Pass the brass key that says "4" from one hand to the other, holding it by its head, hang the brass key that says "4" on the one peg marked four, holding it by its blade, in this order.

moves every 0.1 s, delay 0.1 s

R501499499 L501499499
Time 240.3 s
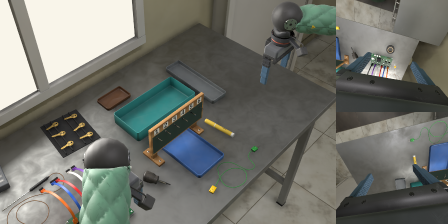C545 R585714507500600500430500428110e710679503 L468703367500600500430500428110e485669243

B502500498
B506500491
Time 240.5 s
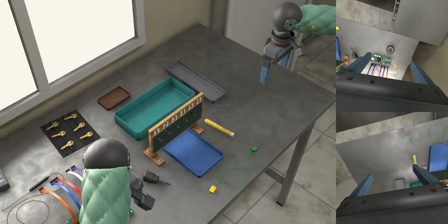C545 R586714507500600500430500428110e711679503 L468703367500600500430500428110e485669243

R501499501 B512500482
L501499502 B519500474
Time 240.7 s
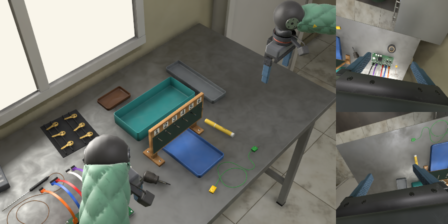C545 R589714510500600500428500430110e713679503 L468703374500600500429500430110e481669250

B524499466
B528499460
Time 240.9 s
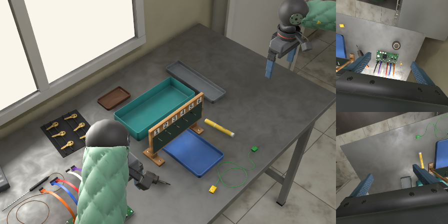C545 R593714515500600500426500433110e716679504 L467703383500600500426500433110e478669256

B532499455
B534498452
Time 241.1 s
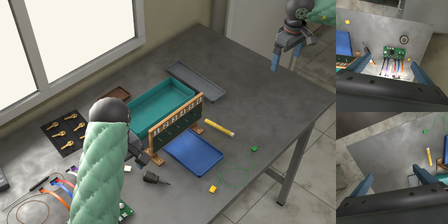C545 R600715524500600500422500437110e722679504 L467704400500600500422500437110e471669271

B535498450
B534499452
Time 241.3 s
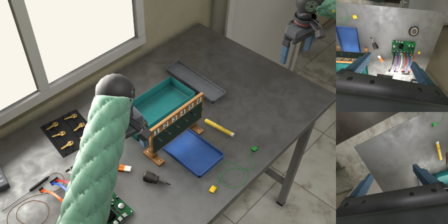C545 R610714533500600500418500443110e731679504 L468704419500600500418500443110e462669290

B533499453
B530499458
